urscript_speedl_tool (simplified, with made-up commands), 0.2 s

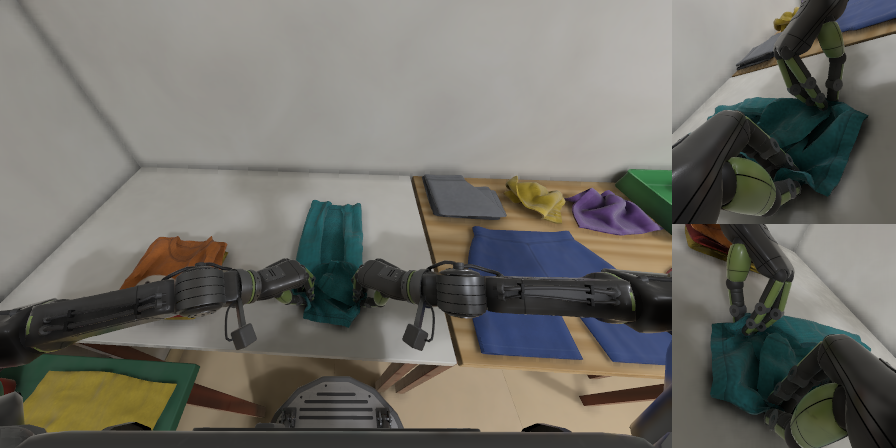R 51 500 225, -29 96 4, -73 -25 63, 1, tips 16 31 123, 21 48 125, 5 46 124, -13 46 122, -27 49 109. L -67 499 224, 30 95 4, -74 26 -63, 0, tips 15 -38 125, 21 -52 126, 4 -52 125, -12 -45 120, -28 -49 109. Base. Camera 1298, 0 75 66, 100 0 0

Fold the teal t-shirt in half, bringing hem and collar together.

right: speedl(in_tool([-0.001, 0.002, -0.019, 0.00, 0.00, 0.00]), a=5)
right: rq_move(255)
right: set_thumb([0.000, 0.000, 0.000])
right: set_index([0.000, 0.000, 0.000])
right: set_middle([0.000, 0.000, 0.000])
right: set_ring([0.000, 0.000, 0.000])
right: set_little([0.000, 0.000, 0.000])
left: speedl(in_tool([0.000, -0.004, -0.016, 0.00, 0.00, 0.00]), a=5)
left: rq_move(255)
left: set_thumb([0.000, 0.000, 0.000])
left: set_index([0.000, 0.000, 0.000])
left: set_middle([0.000, 0.000, 0.000])
left: set_ring([0.000, 0.000, 0.000])
left: set_little([0.000, 0.000, 0.000])
set_base([0.000, 0.000, 0.00])
